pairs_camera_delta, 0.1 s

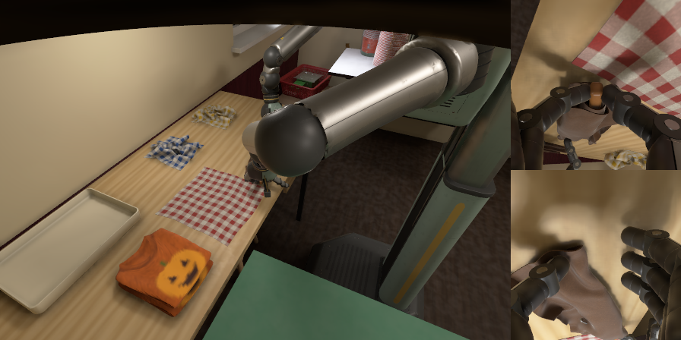R 76 -128 1155, 9 93 36, 93 4 -36, 45, tips 0 -33 144, 23 30 147, 0 30 147, -23 31 147. L 19 37 959, -1 39 92, -100 8 -5, 6, tips 0 13 144, 23 -84 143, 0 -11 145, -23 -87 141. Base. Camera 1446, 1 -77 -64

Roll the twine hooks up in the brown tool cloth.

R: position x=+0 y=+0 z=+0 rotation rx=+0.0 ry=+0.1 rz=+0.0 grip=-1 thumb thumb_x=+0 thumb_y=+2 thumb_z=+1 index index_x=+0 index_y=+0 index_z=+0 middle middle_x=+0 middle_y=+0 middle_z=+0 ring ring_x=+0 ring_y=-1 ring_z=+0 | L: position x=+0 y=+0 z=+0 grip=-6 thumb thumb_x=+0 thumb_y=-16 thumb_z=-7 index index_x=+0 index_y=-5 index_z=-4 middle middle_x=+0 middle_y=+24 middle_z=-12 ring ring_x=+0 ring_y=-3 ring_z=-1
